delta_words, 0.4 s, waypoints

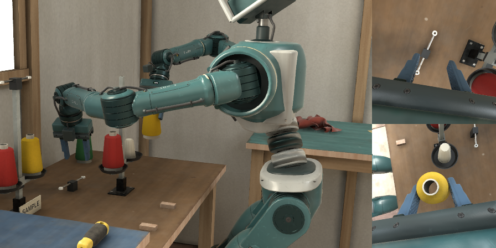R -103 328 1721, -14 86 -48, -97 -2 24, 54. L -321 433 1567, 6 95 30, 99 -2 -16, 55. Base. Camera 550, 1 20 98, 100 -4 0

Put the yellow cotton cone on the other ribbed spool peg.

R left 35 up 24 near 32 tipnear 5 cw 17 tipleft 1 close 10 L left 20 down 57 away 9 tipnear 3 cw 12 tipleft 1
